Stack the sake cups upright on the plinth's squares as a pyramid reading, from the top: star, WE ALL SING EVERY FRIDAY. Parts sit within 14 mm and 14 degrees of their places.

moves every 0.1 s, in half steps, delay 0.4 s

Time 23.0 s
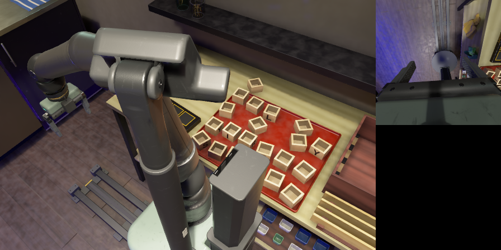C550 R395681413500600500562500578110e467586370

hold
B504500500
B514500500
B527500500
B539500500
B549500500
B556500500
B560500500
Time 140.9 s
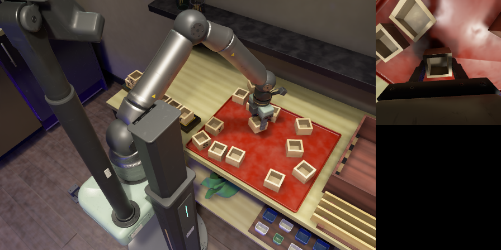C550 R559741455500600499540499408056e495618445

R438482522500464502500
R436486522500464502500
R433488524500464500500
R433490524500464500500
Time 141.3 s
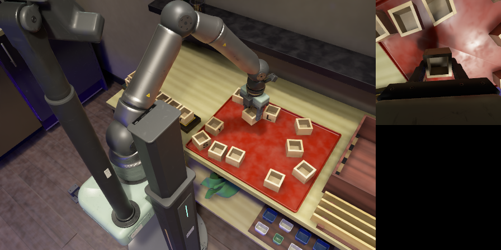C550 R550730458501600500563499422056e487609441

R433492524500464500500
R435492524500464500500
R433492524500462502500
R434494522500464502500
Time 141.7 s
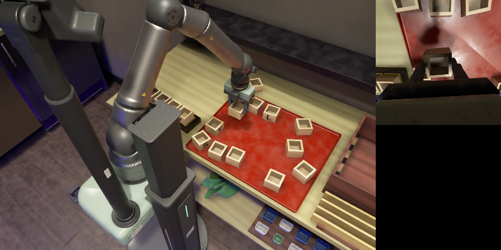C550 R536727463500600500582500443056e478602438

R434494522500464500500
R433492524500464500500
R433492524500464500500
R436494522500464500500
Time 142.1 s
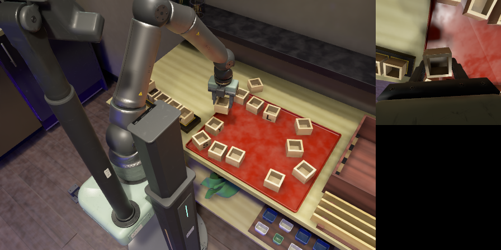C550 R521725468500600500595500469056e471598436

R435494524500464500500
R435492524500464500500
R434492522500464502500
R434494522500464502500
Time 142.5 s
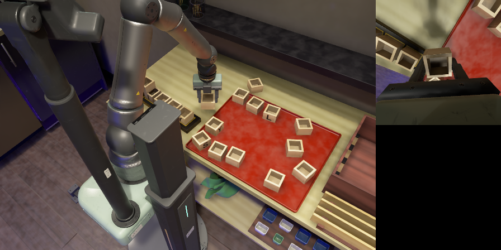C550 R506723473501600500600499497056e464595434

R433494524500464500500
R433496524500462500500
R433498524500462500500
R435500524500464500500
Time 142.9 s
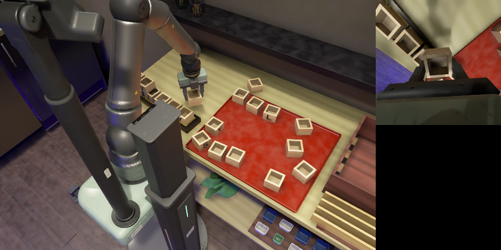C550 R491722478500600500597500525056e458593432

R436502522500466500500
R444512519500468502500
R456520516500472502500
R477514510500484500500
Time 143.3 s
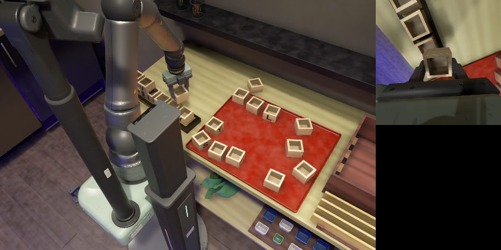C550 R476721484501600500586499552056e453592432

hold
hold
hold
R498520500
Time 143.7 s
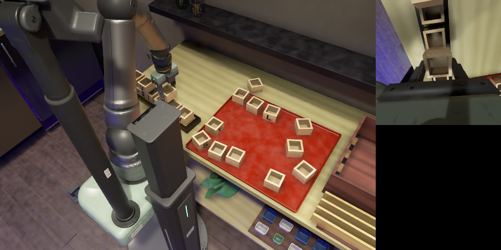C550 R464724488500600500570500571056e450593435

R498538498502498502500
R500534500
R500520500
R500512500
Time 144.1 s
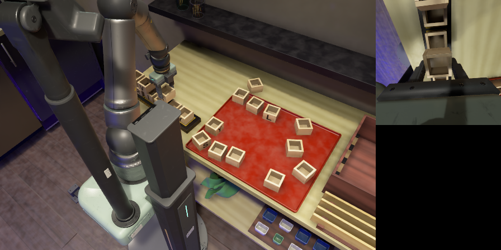C550 R463724488500600500569500572056e450593436

R500506500500500500518
hold
hold
hold
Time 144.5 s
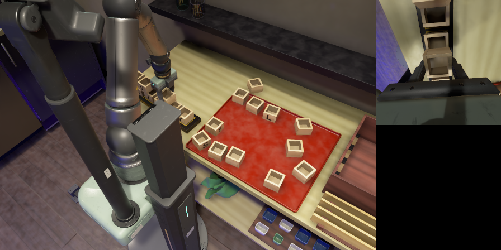C550 R463731488499600501568500573056e452596441

hold
hold
R500472500
R502446498498502500500
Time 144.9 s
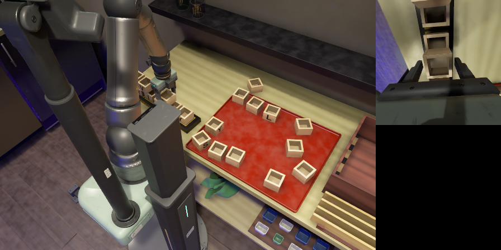C550 R463731488500600501568500573074e452596441

R517444490498512498500
R532456485496524496500
R542470480494532495500
R547486476492534495510
R548498477492536495500
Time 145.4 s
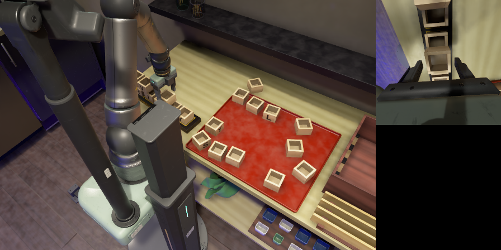C550 R463725488500600500569500573074e451593436

R548502477492536495500
R549504475492538495500
R549506475490538497500
R548506477490536497500e521510512
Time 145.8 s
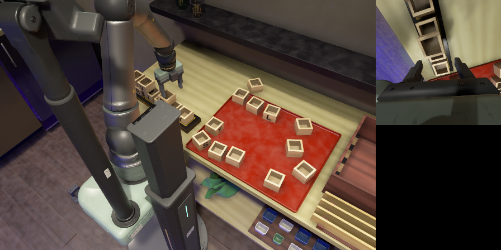C550 R472718484502600496583500556085e450591431

R547508476492536497500e523510512
R547508474492536499500
R545510476492536499500
R547510476492536499500
